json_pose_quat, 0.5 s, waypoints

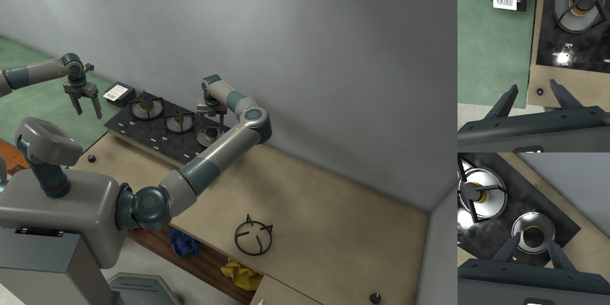R 674 -351 1000, 0 1 -100, 9 -100 0, 69. L 660 199 1054, 0 0 -100, -18 -98 0, 87. Base. Camera -449 -463 2116, 66 2 -75, 7 -100 4
{"right": {"position": [0.674, -0.351, 1.000], "rotation": [0.002, -0.999, -0.044, -0.001], "gripper": 0.069}, "left": {"position": [0.660, 0.199, 1.054], "rotation": [0.000, 0.996, -0.088, 0.001], "gripper": 0.087}, "base": [0.000, 0.000, 0.000]}

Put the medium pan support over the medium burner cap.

{"right": {"position": [0.593, -0.397, 1.020], "rotation": [0.000, -0.997, 0.075, -0.001], "gripper": 0.060}, "left": {"rotation": [0.001, 0.996, -0.088, 0.001]}}
